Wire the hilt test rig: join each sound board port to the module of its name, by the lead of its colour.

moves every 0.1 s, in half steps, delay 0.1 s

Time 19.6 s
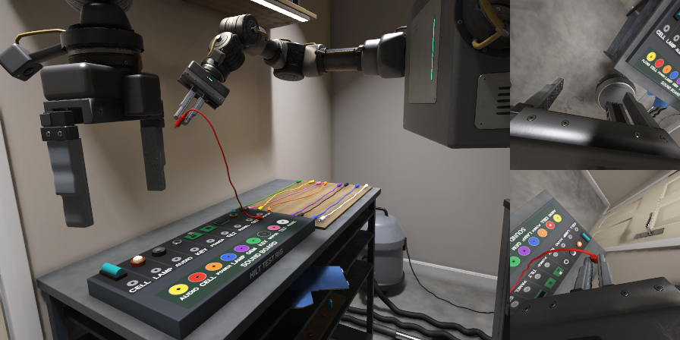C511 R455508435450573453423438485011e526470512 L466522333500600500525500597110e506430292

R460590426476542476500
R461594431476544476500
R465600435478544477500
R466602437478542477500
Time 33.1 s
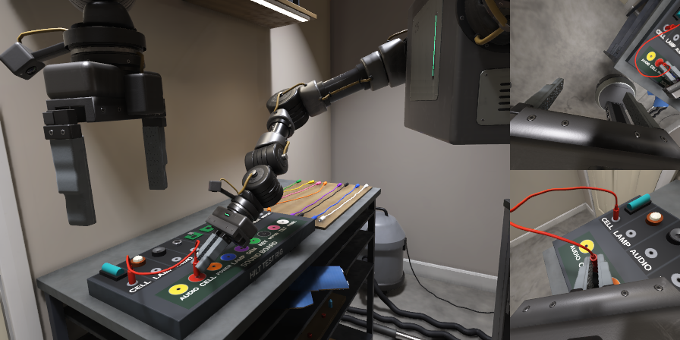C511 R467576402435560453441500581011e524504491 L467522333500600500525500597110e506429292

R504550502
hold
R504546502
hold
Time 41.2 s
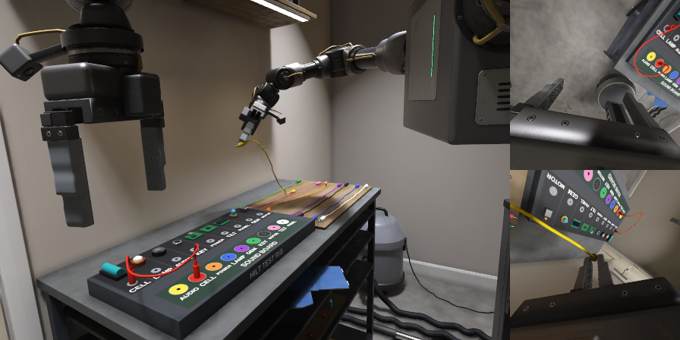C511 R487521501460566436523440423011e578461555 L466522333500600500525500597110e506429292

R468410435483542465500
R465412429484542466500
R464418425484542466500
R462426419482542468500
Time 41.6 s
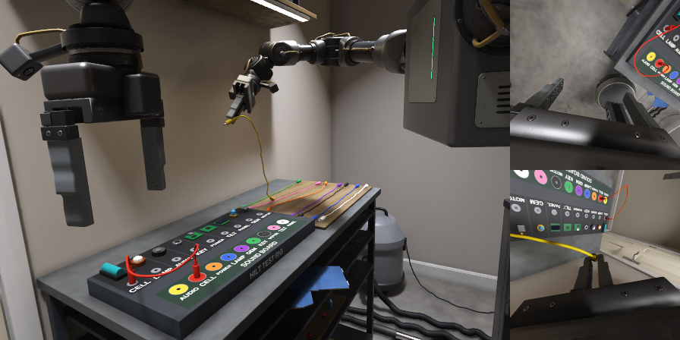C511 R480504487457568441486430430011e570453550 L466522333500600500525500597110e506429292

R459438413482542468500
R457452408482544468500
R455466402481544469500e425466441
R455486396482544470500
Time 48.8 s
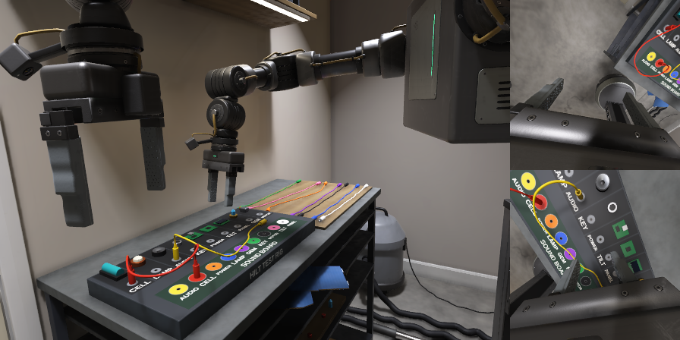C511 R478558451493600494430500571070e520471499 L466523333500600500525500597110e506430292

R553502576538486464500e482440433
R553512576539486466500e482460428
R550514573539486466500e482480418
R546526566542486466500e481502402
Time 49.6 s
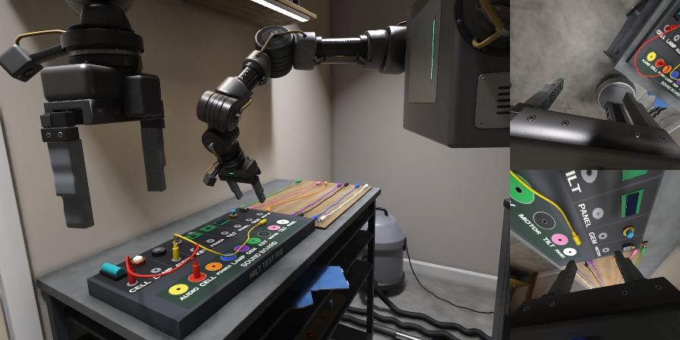C511 R495565476532583545418500557070e514470467 L466522333500600500525500597110e506429292

Re501520473 Le500502500
hold
hold
hold
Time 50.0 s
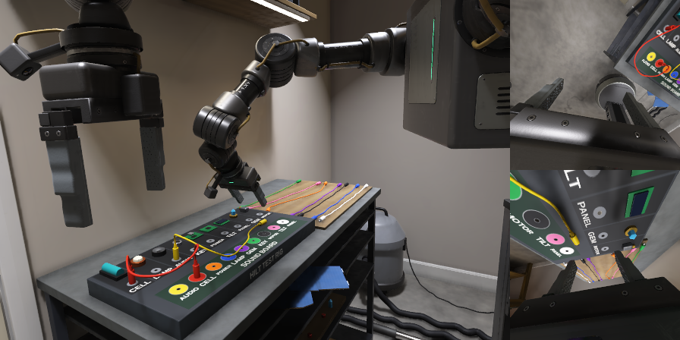C511 R496566477534580550417500556070e515472463 L466522333500600500525500597110e506429292

hold
R519512479502502499460
R537528463503506497460
R537550463504506499460
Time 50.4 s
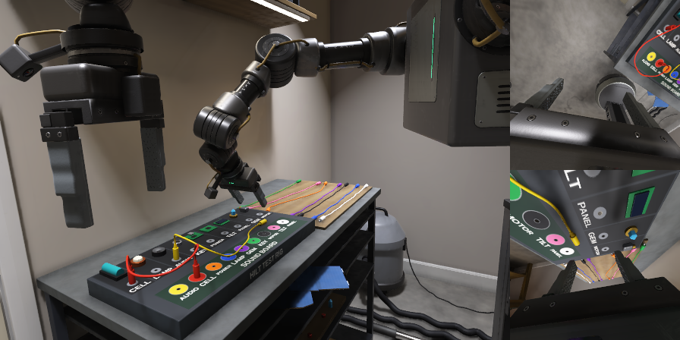C511 R498568474535579550417501556059e515474461 L466523333500600500525500597110e506429292

R521560479504506499474
R509552489
R502532496502502499500
R500514500
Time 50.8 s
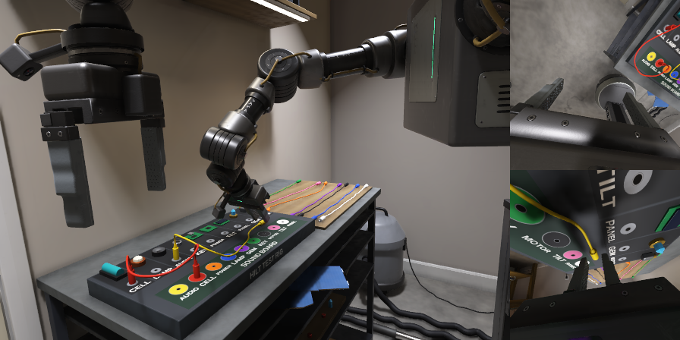C511 R502578470537578551419500559026e516484457 L466523333500600500525500597110e506429292

R501508502
hold
hold
hold
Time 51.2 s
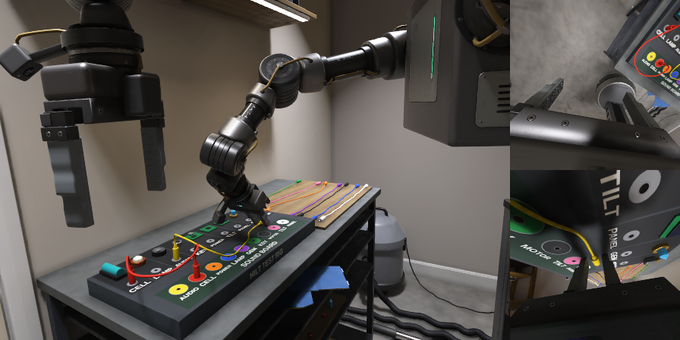C511 R502580470538577551420500560026e516485456 L466522333500600500525500597110e506429292

R500502500500500500475
hold
hold
hold
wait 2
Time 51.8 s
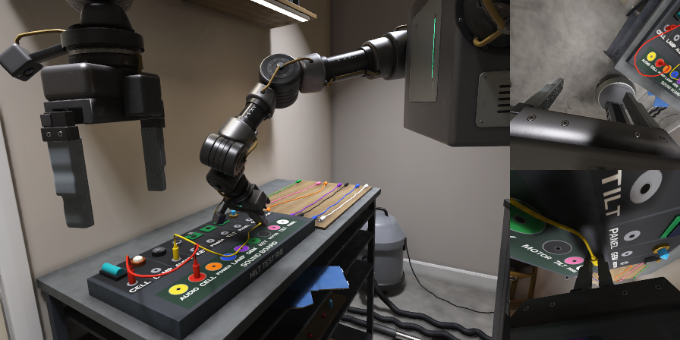C511 R502580470538577551420500560011e516485456 L466522333500600500525500597110e506429292

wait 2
R498484501
R497464500498500501500
R493438492490504506500e489422539
R491424484482508513500e492392558
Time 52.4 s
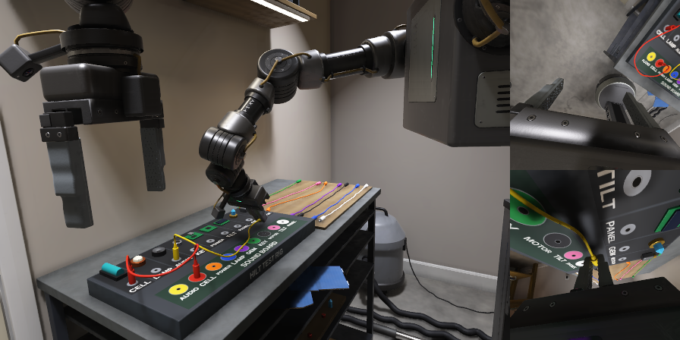C511 R501573469537579549420500560011e515478460 L466523333500600500525500597110e506429292

R484412466475512519500e499380572
R478412450468514525500
R467420431465516527500
R459434422467518529500
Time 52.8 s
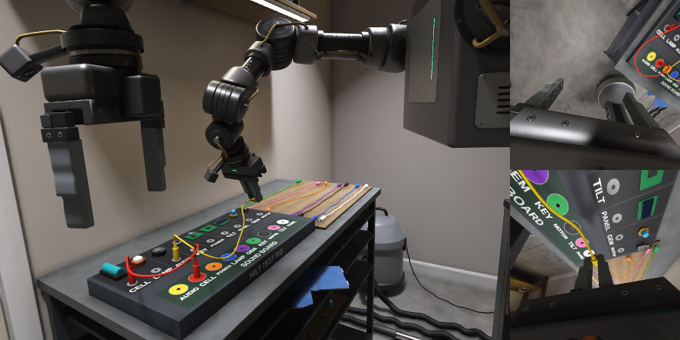C511 R497557460526592529426500567011e516457474 L466522333500600500525500597110e506430292

R454450410468518530500
R452462404468516533500
R449474401468516533500e504488520
R449482401471516533500
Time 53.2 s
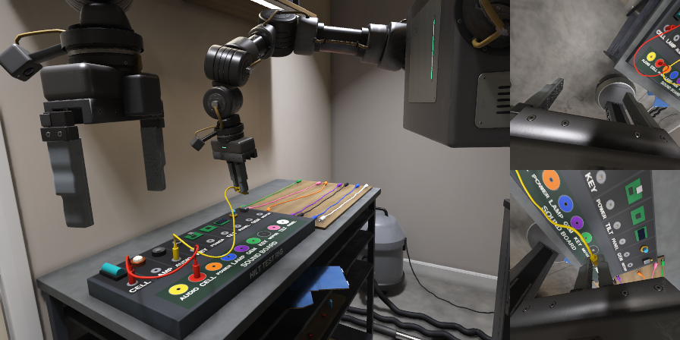C511 R487548442507600506434500575011e518452480 L466522333500600500525500597110e506429292

R448488400471516533500
R448496397472516535500
R446502398473516536500
R448510397475514538500
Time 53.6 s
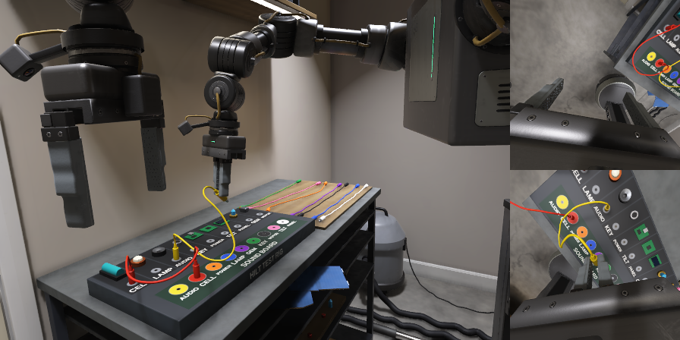C511 R476547421483598488443500582011e517456479 L466523333500600500525500597110e506429292

R446520398475514538500
R448530400476516539500
R450548406477516541500
R456564416480516541500
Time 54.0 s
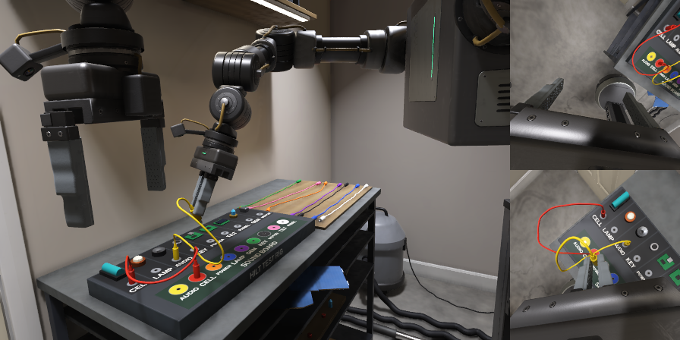C511 R466552401457587476452500588011e515468472 L466522333500600500525500597110e506429292

R466578437480516541500e501594467
R478584456480516541500e507598475
R489574478483514536500
R498560491490510528500
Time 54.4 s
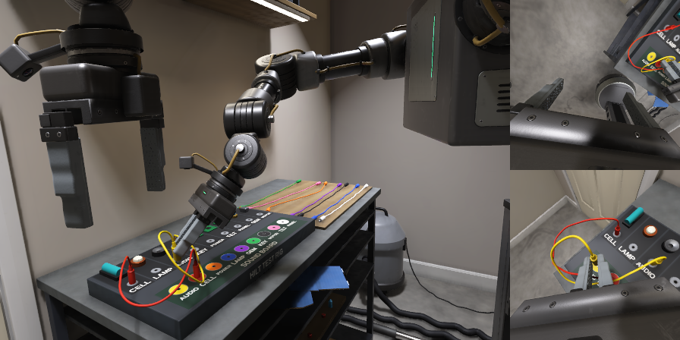C511 R461567391433569472462501592011e516486467 L466523333500600500525500597110e506429292

R500538500494506518500e510550502
R501520502
R500508503
hold
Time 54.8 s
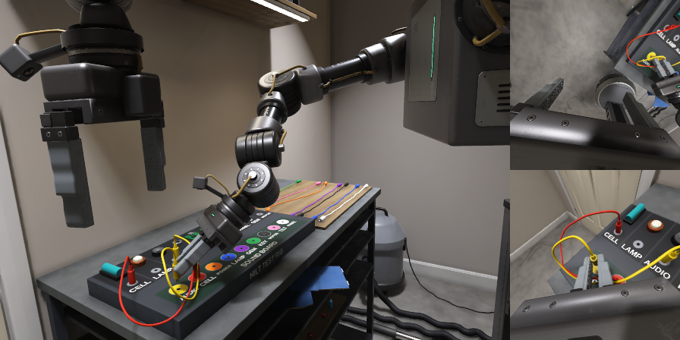C511 R460572391427563472464500593011e517492467 L466522333500600500525500597110e506429292

hold
hold
hold
hold
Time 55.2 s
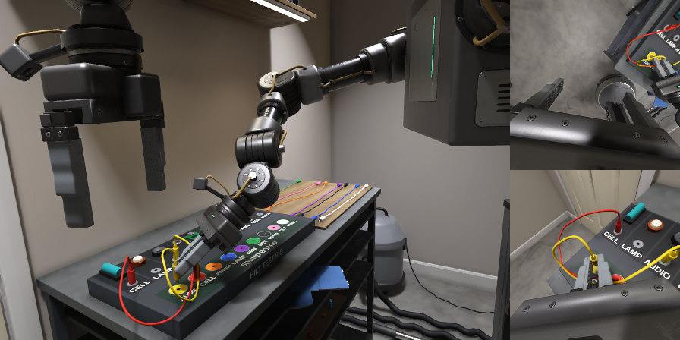C511 R460572391427563472464500593011e517492467 L466522333500600500525500597110e506429292

R501510502
R501518502e505520506
R501520502e508528509
R500516503e507524508
R500514503e505518503
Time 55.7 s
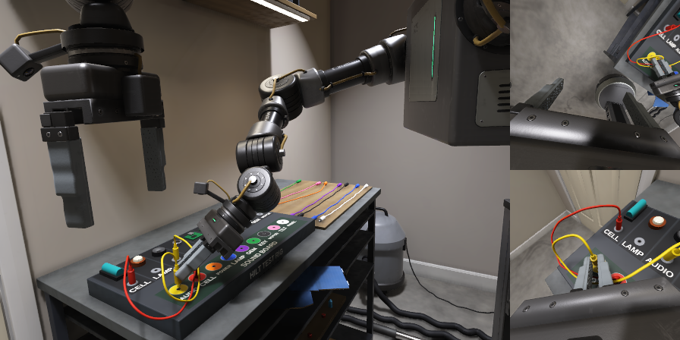C511 R461575391428563472464500593011e518497467 L466522333500600500525500597110e506429292

R500516503
R500522503
R500528503
R500534503
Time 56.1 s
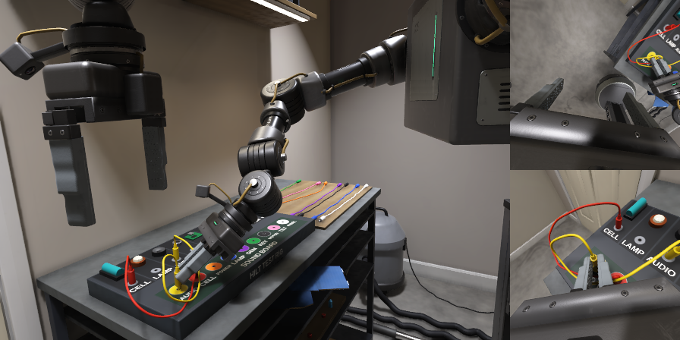C511 R461575391426561472465500594011e519498467 L467522333500600500525500597110e506429292

R503538503
R503544503
R503550503
R503550503
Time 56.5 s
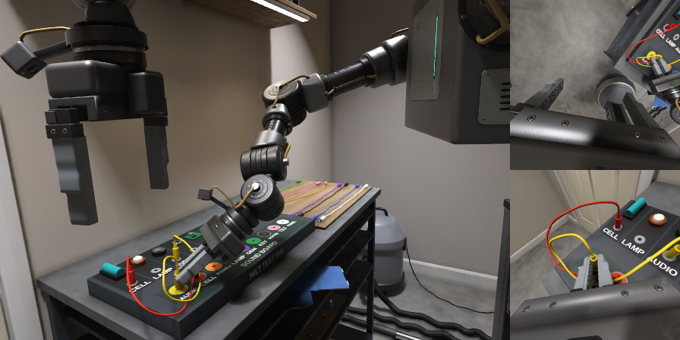C511 R461576391424559472465500594011e519500467 L467522333499600500525500597110e506429292

hold
Re507522499
hold
hold
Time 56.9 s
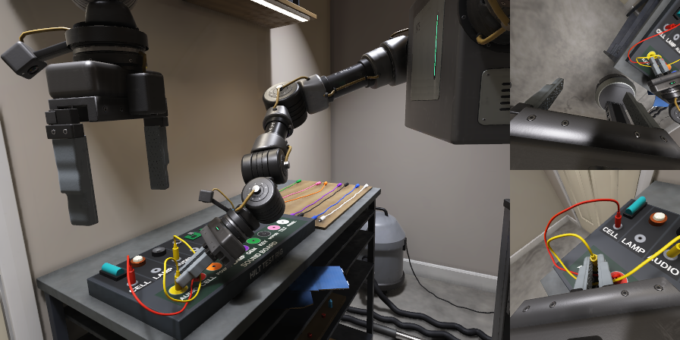C511 R461577391424559472465500594011e520501468 L467522333500600500525500597110e506429292

hold
R501524502
R500508500
R500500500
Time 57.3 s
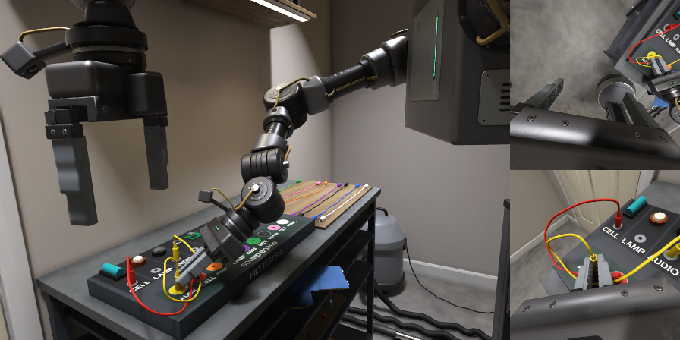C511 R461577391426561472465500594011e519501468 L466522333500600500525500597110e506429292

R500496500
R500494500
hold
hold
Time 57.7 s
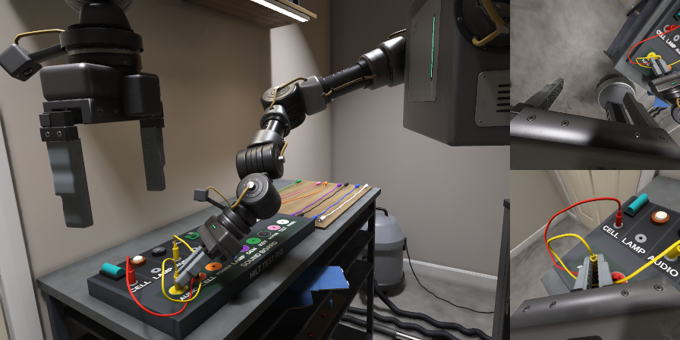C511 R460577391428563472464500593011e519501468 L466522333500600500525500597110e506429292

hold
R501494502498500501511
hold
hold
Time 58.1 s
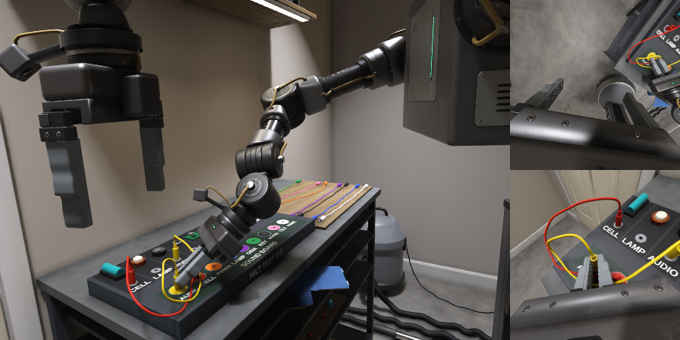C511 R461576391428563472464500593022e519500468 L466522333500600500525500597110e506429292

hold
R504498507
R515490511e496486514
R531478521
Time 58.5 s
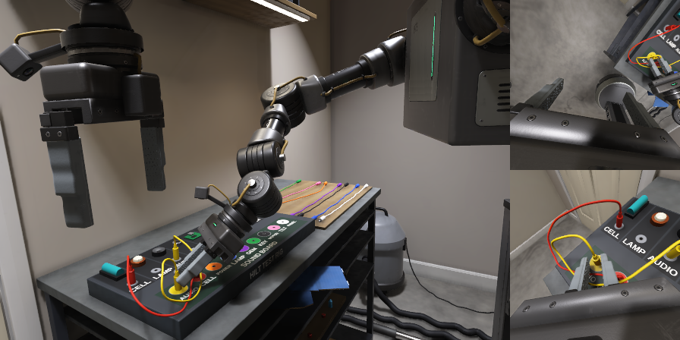C511 R462575391427563472464500593022e519499469 L466523333500600500525500597110e506429292

R547468530
R558462542507492502500
R564464553518480506500e494452558
R566470561530466511500e492432552
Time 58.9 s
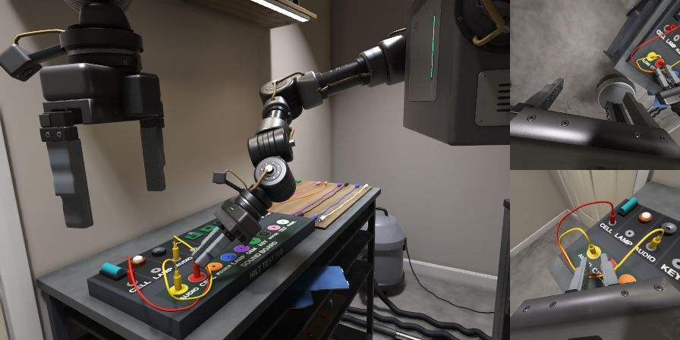C511 R472569399428563471459495591022e518493480 L466522333500600500525500597110e506429292

R567474569541454517500
R564480574547446520500e505438564
R560484575549444523500e518468585
R558488576548444525500e533498609
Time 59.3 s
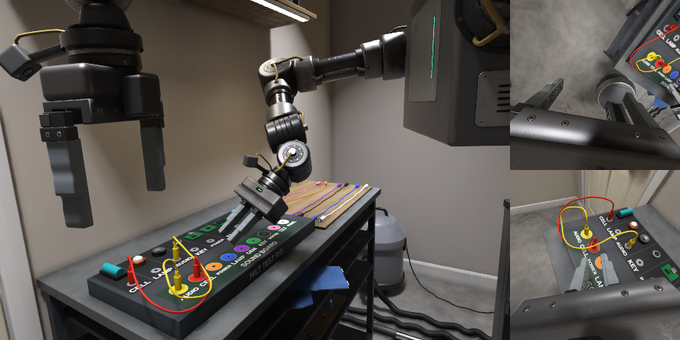C511 R485564413430563466434464566022e519481493 L466522333500600500525500597110e506429292

R558490579546442526500e548516617
R555492579546442526500e566534628
R554494578545442527500e584546631
R551496577545442530500e601556629
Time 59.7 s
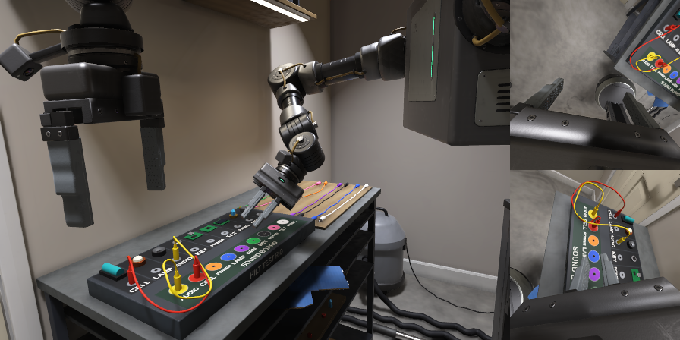C511 R496562429434563459426437521022e531486517 L466522333500600500525500597110e506429292

R551496577543442531500e612550620
R551500580544444533500e610530606
R550500579544444533500e611518592
R550504576542442533500
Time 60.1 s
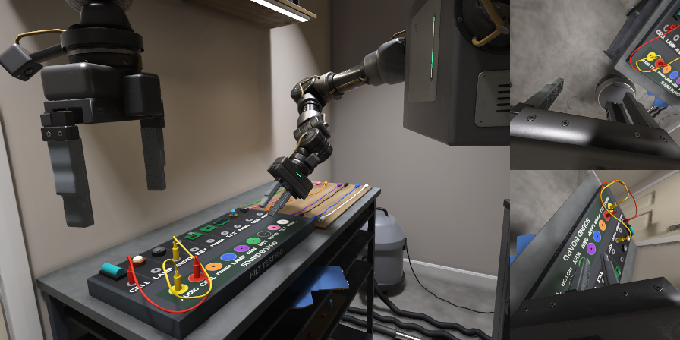C511 R506562444438563453442423473022e553493539 L466522333500600500525500597110e506429292

R550504576543442534500
R550504576541444536540
R550506576540444537540e607486553
R550508576540442537540e609482549
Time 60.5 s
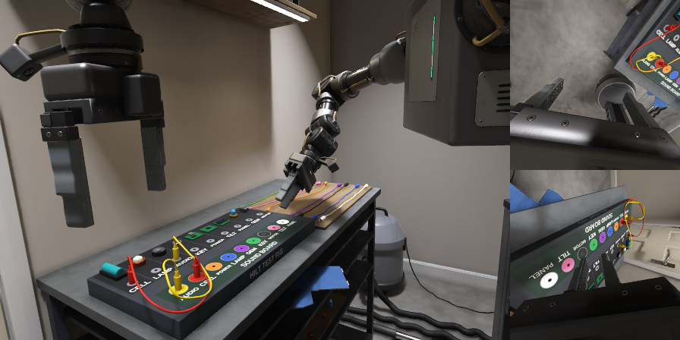C511 R517563460442563448479427435039e574491552 L466522333500600500525500597110e506429292

R551508575538442538531
R554510575538444538500
R553512573536444538500
R553514573537444540500e594480519
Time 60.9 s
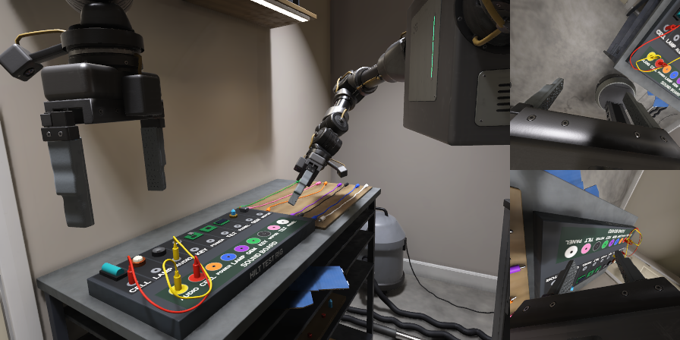C511 R527564475447563442525447419070e594486558 L466522333500600500525500597110e506429292

R553518573535442541500
R555522569534442542500
R548526562534444542500
R538530547531450539500
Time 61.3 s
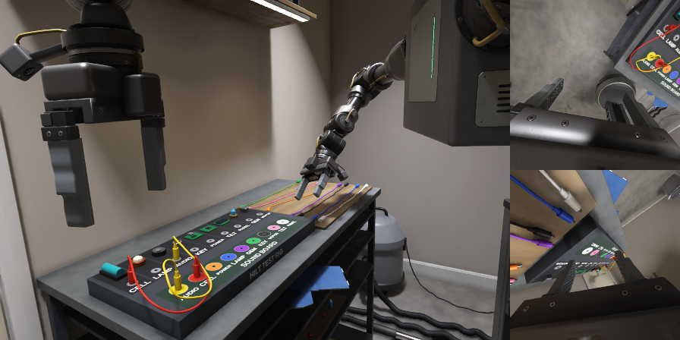C511 R538568488453563438567479429070e609483560 L466522333500600500525500597110e506429292

R523532530523456533500
R513526515516470521500
R505514506509486511500
hold
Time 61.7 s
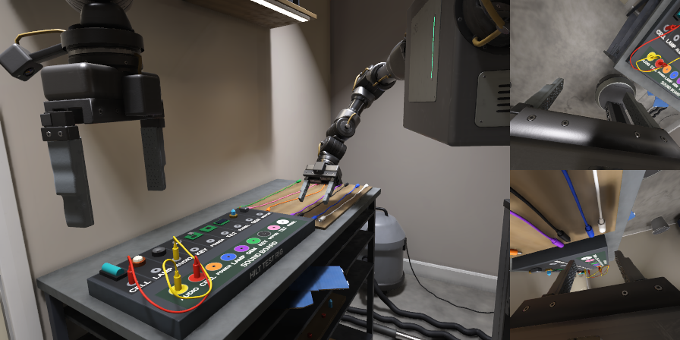C511 R541573493457563436583500444070e610483560 L466522333500600500525500597110e506429292

R502498499500500500500
hold
hold
R500540503494500505460
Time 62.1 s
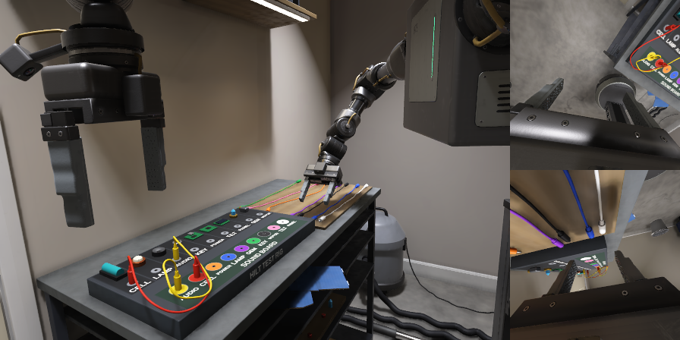C511 R541573493457563436583500444070e610483560 L466522333500600500525500597110e506429292

R501576504488500508460
R503574503490500506460
R500540503495502504460
R500516503500502500471
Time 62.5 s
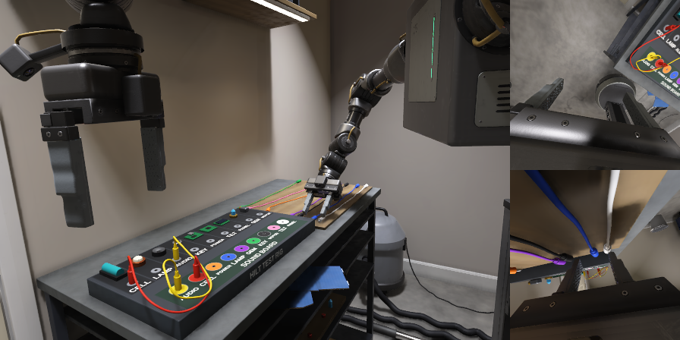C511 R541583493454556431583500444035e605491559 L466522333500600500525500597110e506429292

R503518500503502497465
R501518502504500499500
R500516503
hold
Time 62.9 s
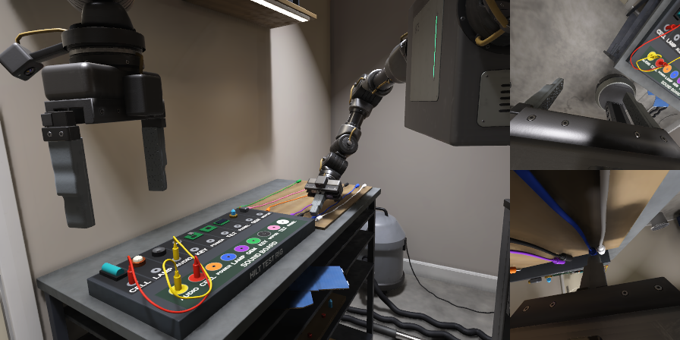C511 R541583493453556431583500444000e605491559 L466522333500600500525500597110e506429292

hold
hold
hold
hold
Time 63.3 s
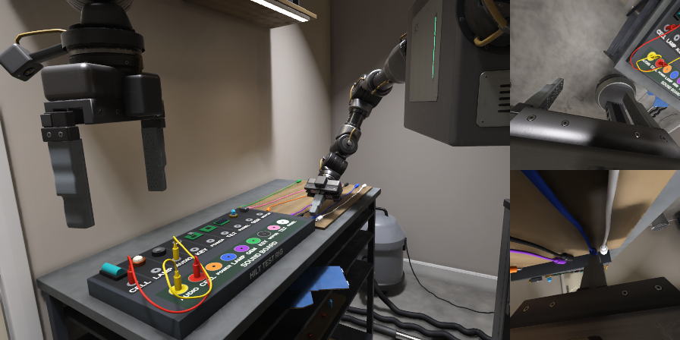C511 R541583493453556431583501444000e605491559 L466522332500600500525500597110e506429292

hold
hold
hold
hold
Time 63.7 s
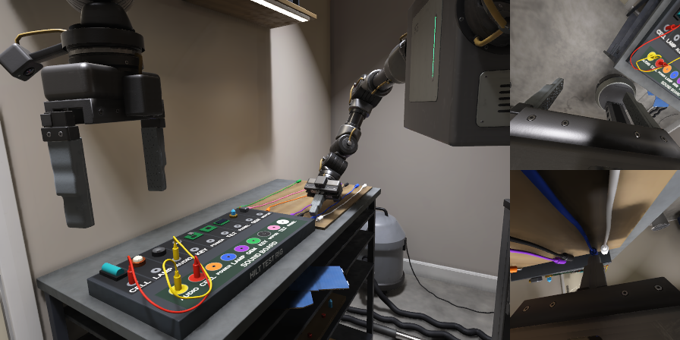C511 R541583493453555431583501444000e605491559 L466522333500600500525500597110e506429292

hold
R504518502503500495516
hold
hold
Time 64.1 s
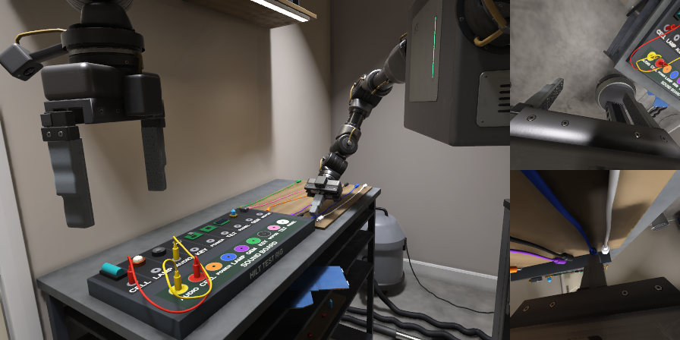C511 R541583493453556431583501444000e605491559 L466522333500600500525500597110e506429292

hold
hold
hold
R504490502503500497540
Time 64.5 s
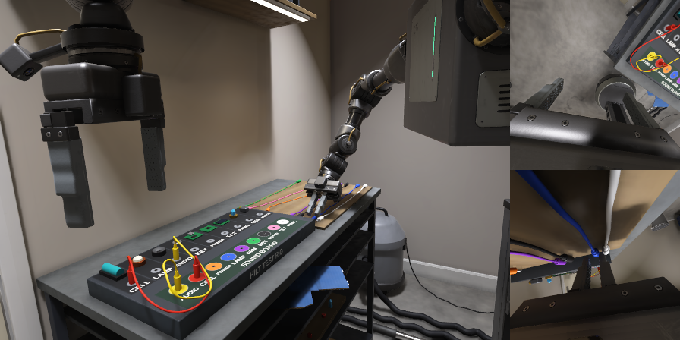C511 R541584493454556431583500444016e604491559 L466522333500600500525500597110e506429292

R504444502503500497540
R500422500503500500540
R500446500
hold
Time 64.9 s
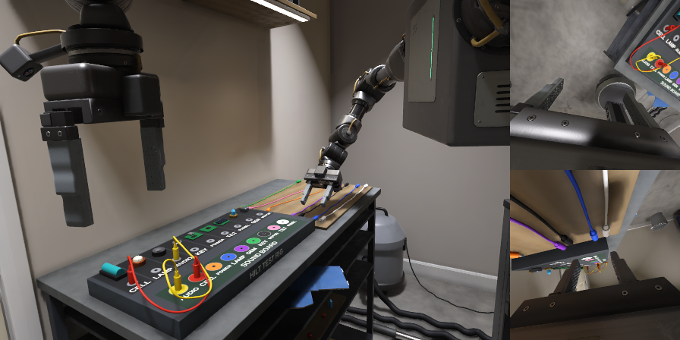C511 R541573493454557432583500444067e611485560 L466522333500600500525500597110e506429292

hold
hold
R500500500
hold
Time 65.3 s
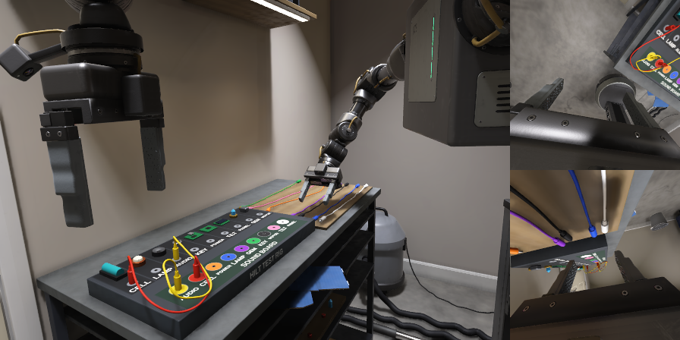C511 R541573493454557432583500444070e611485560 L466522333500600500525500597110e506429292

hold
hold
hold
R497504497506500495460
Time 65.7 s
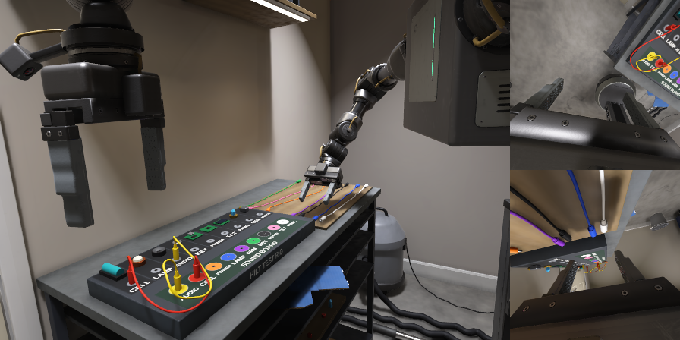C511 R541573493454557432583500444070e611485560 L466522333500600500525500597110e506429292

R496508490515500490460
R493514480521500484460
R493520477527500482460
R493528480528500481466
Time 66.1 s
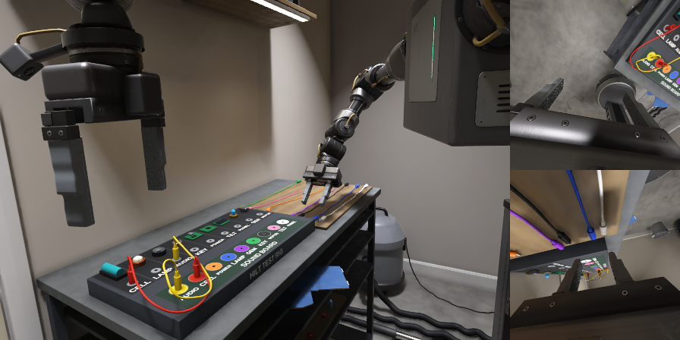C511 R540576490460569440583500444035e606485560 L466522333500600500525500597110e506429292

R495534485530500479500
R498538491530500479500
R498534494528498481500
R500526497525498483500
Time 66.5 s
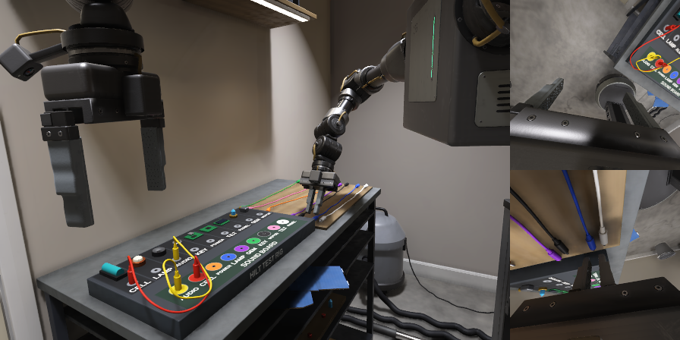C511 R540583488471585456583500444015e593487558 L466522333500600500525500597110e506429292

R499520498521500487500
R500518500512500492500
R500516500
R501512502
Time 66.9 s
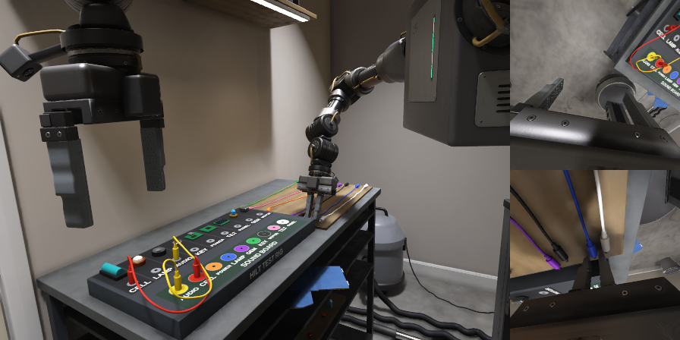C511 R539586488476590464583500444015e585488556 L466523333500600500525500597110e506429292

R502506499
hold
hold
R500500500500500500485
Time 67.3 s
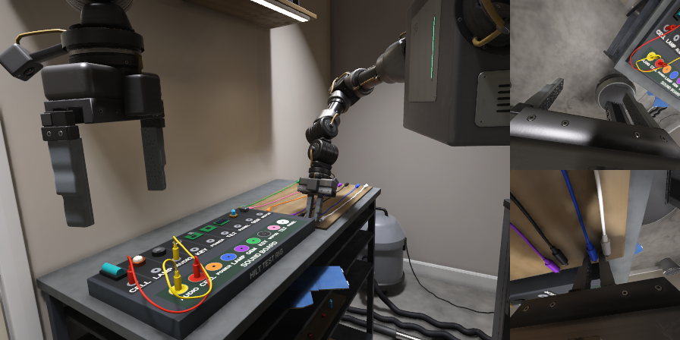C511 R539587488476590464583500444015e585488556 L466522333500600500525500597110e506429292

hold
hold
hold
hold
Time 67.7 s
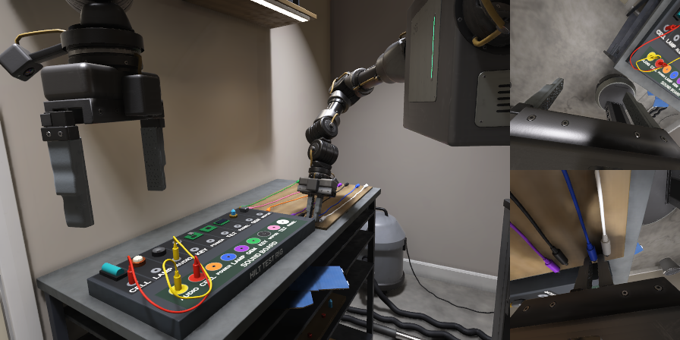C511 R539587488476590464583500444011e585488556 L466522333500600500525500597110e506429292

hold
R497498500
R492496499
R487496500
R487500500
hold
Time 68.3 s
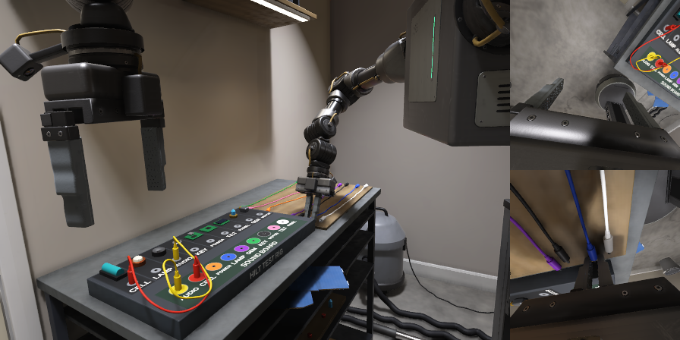C511 R537587488476590464583500444011e584488556 L466522333500600500525500597110e506429292

R497502500500500500511
R500502500
hold
hold
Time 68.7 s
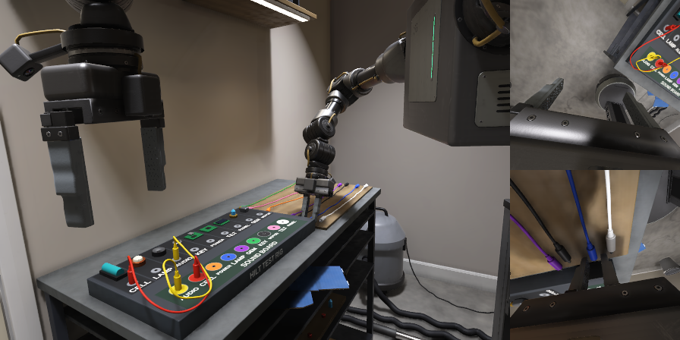C511 R537587488476590464583500444022e583488556 L466522333500600500525500597110e506429292

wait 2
R504498505488500508500
R507496508476500515500
R510496512470502521500
R509494513469500522500
